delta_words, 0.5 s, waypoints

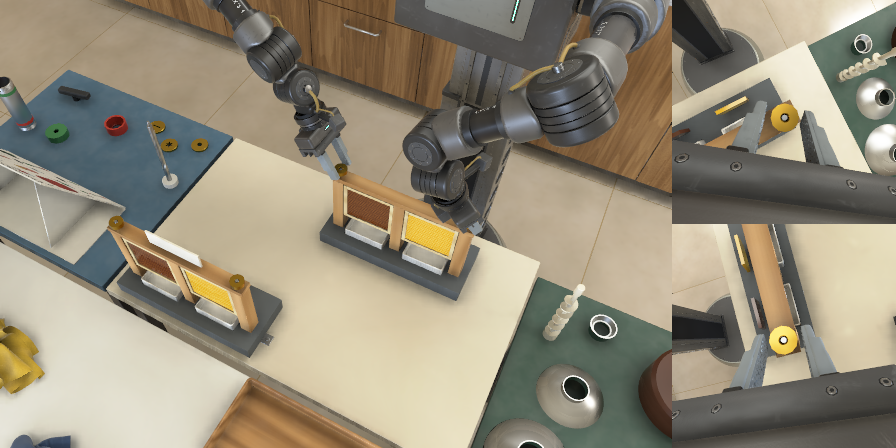R -2 975 843, 41 87 -26, -53 0 -85, 39. L 263 974 699, 45 88 18, 37 0 -93, 39. Base. Camera 1210, -1 82 58, 100 1 0

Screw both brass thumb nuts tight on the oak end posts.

R right 3 down 2 near 2 tipaway 14 ccw 3 tipleft 24 L right 2 down 3 tipnear 10 tipleft 26
